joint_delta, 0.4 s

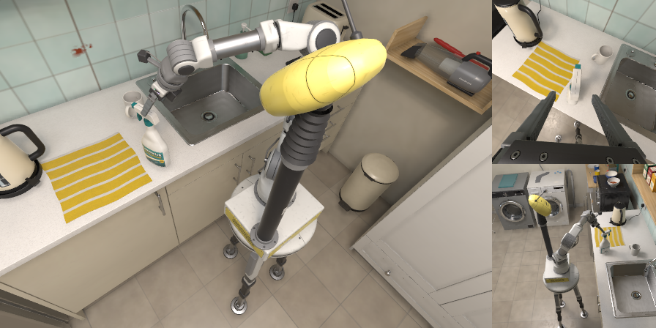R joints -120 -31 -61 118 -52 59 -126, 391 225 314, 48 20 -86, 39 -92 0, 72. Torso joints 330. Camera -250 462 906, 41 -44 -80, -63 -77 10

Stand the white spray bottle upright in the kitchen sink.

R408546335511479397520490
